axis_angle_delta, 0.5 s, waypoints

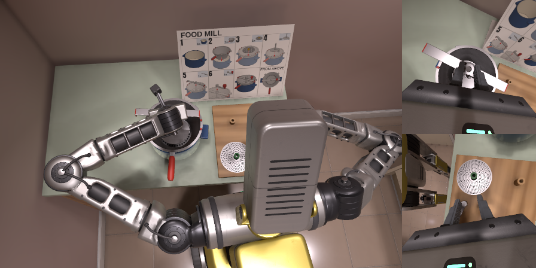R 287 -119 110, -10 46 -88, 97 24 1, 37. L 441 194 212, 53 3 -85, 5 -100 0, 22. Base. Camera 3 175 1149, 34 -8 -94, -19 -98 1

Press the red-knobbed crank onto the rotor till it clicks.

right position: -1.5 -3.7 -1.2; rotation: -0.09 0.03 1.00 7.2
left position: -2.3 -1.3 -1.0; rotation: -0.08 0.84 -0.53 0.6; gripper: 0.0
base: 0.0 0.0 0.0
